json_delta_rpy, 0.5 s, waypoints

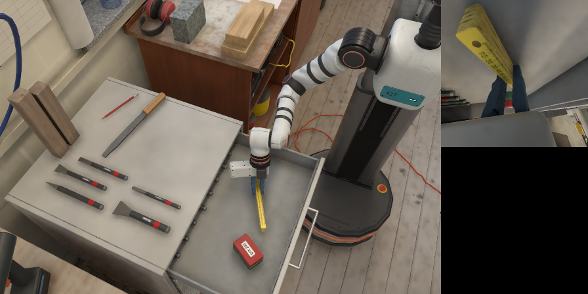R 434 -314 775, 38 20 -90, -48 88 0, 16. Camera 982 -171 1893, -49 -26 -83, -42 91 -4

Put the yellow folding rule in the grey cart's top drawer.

{"arm": {"position": {"x": -0.9, "y": 1.7, "z": -1.1}, "rotation": {"roll": 0.5, "pitch": -0.2, "yaw": 0.0}, "grip": 0.32}}
